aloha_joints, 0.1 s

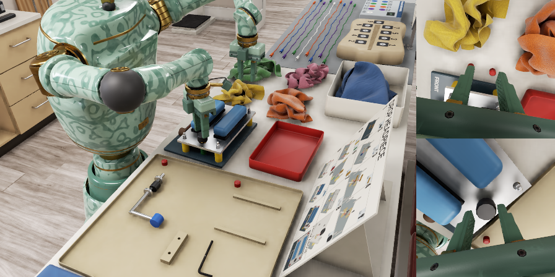R joints 113 23 -104 117 -113 92 10, 411 -53 98, 1 0 -100, 82 -58 1, 36. L joints 125 58 -113 123 -111 98 -62, 433 258 132, -1 1 -100, 100 -5 -1, 34. Torso joints 241. Base. Camera 881 -894 737, -39 72 -57, 90 44 -6
[2.180, 1.019, -1.966, 2.139, -1.942, 1.715, -1.083, 0.31, 1.976, 0.395, -1.813, 2.035, -1.970, 1.601, 0.181, 0.33, 0.241, 0.000, 0.000, 0.000]

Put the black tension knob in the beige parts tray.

[2.180, 1.019, -1.966, 2.139, -1.942, 1.715, -1.082, 0.31, 1.928, 0.402, -1.766, 2.030, -2.022, 1.666, 0.669, 0.33, 0.241, 0.000, 0.000, 0.000]
